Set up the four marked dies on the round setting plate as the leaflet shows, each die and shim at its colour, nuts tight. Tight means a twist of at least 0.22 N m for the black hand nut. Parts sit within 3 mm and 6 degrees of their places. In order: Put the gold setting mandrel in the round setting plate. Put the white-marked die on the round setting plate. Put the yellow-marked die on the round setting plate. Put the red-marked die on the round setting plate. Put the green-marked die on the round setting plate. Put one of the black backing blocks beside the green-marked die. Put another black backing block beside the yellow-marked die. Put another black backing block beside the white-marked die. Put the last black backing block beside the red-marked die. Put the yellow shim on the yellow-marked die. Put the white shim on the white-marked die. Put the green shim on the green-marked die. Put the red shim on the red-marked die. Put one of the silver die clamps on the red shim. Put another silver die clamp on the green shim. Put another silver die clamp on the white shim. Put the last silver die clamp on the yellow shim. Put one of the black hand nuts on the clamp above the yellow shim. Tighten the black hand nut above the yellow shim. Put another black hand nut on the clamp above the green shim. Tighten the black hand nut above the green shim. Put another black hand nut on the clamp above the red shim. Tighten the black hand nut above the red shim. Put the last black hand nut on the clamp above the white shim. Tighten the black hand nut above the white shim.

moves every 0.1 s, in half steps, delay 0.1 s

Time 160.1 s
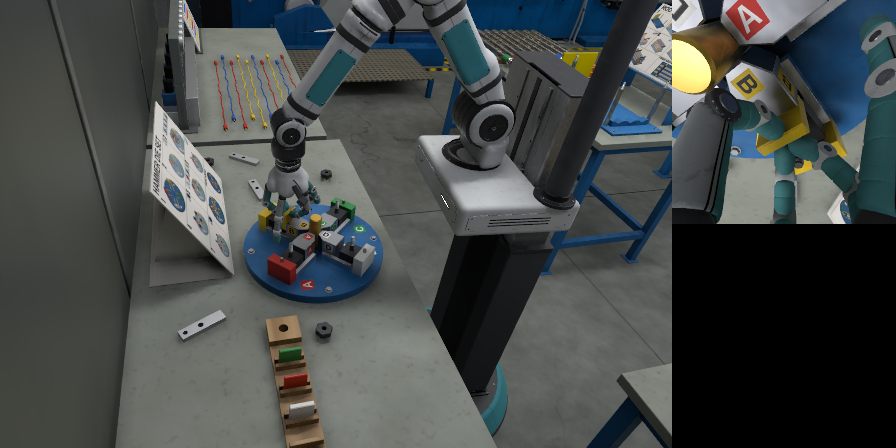C538 R484685493503600506414499550008t500487633i589471645m506510633r494510632l411471645e544543500

R500508500498502492500
R501506498
R499502497
R499500497496498500500t500518483m499483488r500485490
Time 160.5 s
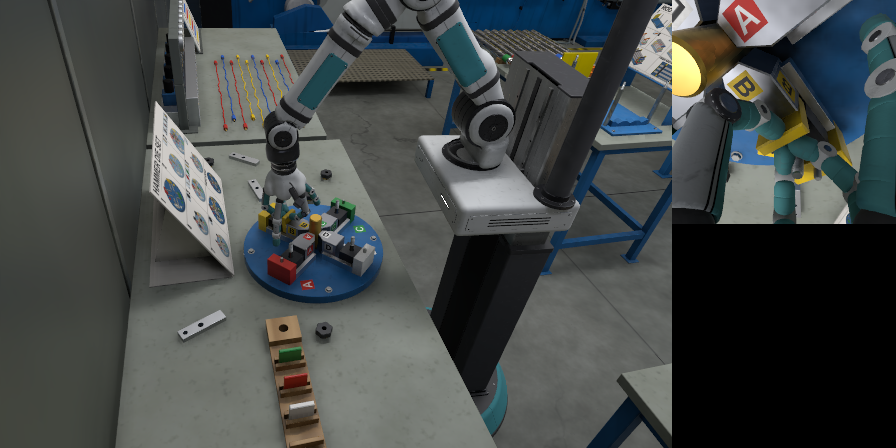C538 R484687493507600505414504551008t500487633i589471645m506510632r493510632l411471645e542545500

R500502500490498501500
R503502504487500502500
R502502505488500501500
R503502504491500500500
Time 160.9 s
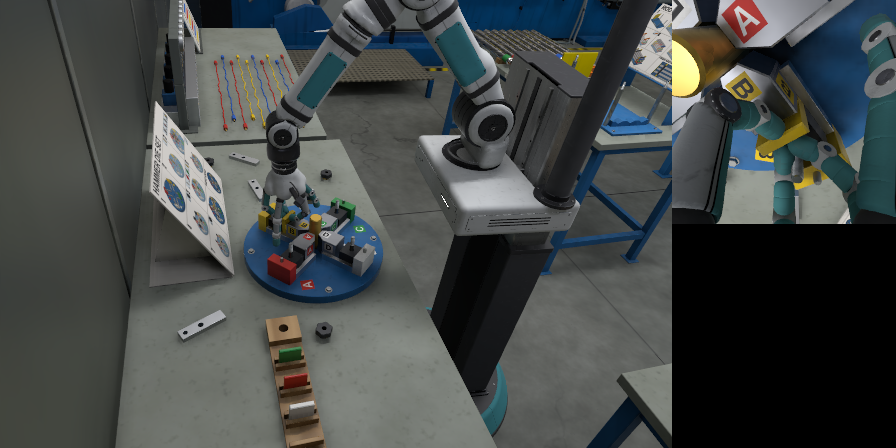C538 R484687493506600499414506551008t500487633i589471645m506510632r493510632l411471645e542545502

hold
hold
Rt500515487m498487491r502489493
Rt500506496m500495497r500495498
Rt500499500m501500500r499500500
